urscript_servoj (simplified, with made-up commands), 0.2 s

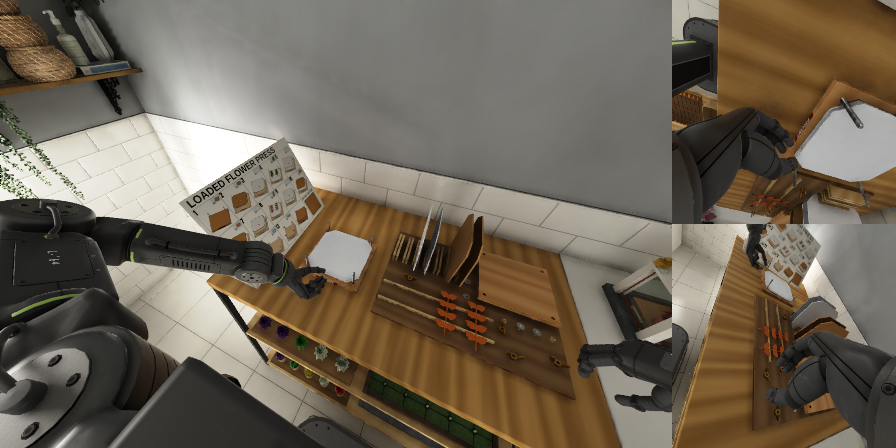R joints 117 95 -120 126 104 -55 -31, 382 -300 986, 0 0 -100, 54 84 0, 30, tips 13 18 105, 19 61 105, 5 60 106, -9 34 55, -18 33 50. L joints 90 81 -126 131 53 -25 -136, 421 223 885, 82 -50 -28, 39 12 91, 13, tips 13 -27 104, 20 -53 105, 5 -52 105, -9 -34 56, -18 -33 49. Torso joints 725. Base. Head 26 43. Camera 126 36 1400, 66 32 -68, 44 -90 0
right: servoj([2.0382, 1.6532, -2.0949, 2.2035, 1.8210, -0.9677, -0.5456])
right: rq_move(160)
right: set_thumb([0.013, 0.018, 0.105])
right: set_index([0.019, 0.061, 0.105])
right: set_middle([0.005, 0.060, 0.106])
right: set_ring([-0.009, 0.034, 0.055])
right: set_little([-0.018, 0.033, 0.050])
left: servoj([1.5787, 1.4066, -2.2028, 2.2810, 0.9243, -0.4352, -2.3654])
left: rq_move(213)
left: set_thumb([0.013, -0.027, 0.104])
left: set_index([0.020, -0.053, 0.105])
left: set_middle([0.005, -0.052, 0.105])
left: set_ring([-0.009, -0.034, 0.056])
left: set_little([-0.018, -0.033, 0.049])
set_torso([0.725])
set_base([0.000, 0.000, 0.0000])
set_head([0.4517, 0.7502])

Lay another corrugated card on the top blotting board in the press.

right: set_index([0.019, 0.061, 0.106])
right: set_little([-0.017, 0.033, 0.050])
left: servoj([1.5815, 1.4119, -2.2027, 2.2857, 0.9291, -0.4374, -2.3708])
left: rq_move(215)
left: set_thumb([0.014, -0.027, 0.104])
left: set_index([0.020, -0.054, 0.106])
left: set_ring([-0.009, -0.034, 0.055])
set_base([0.000, 0.000, -0.0001])
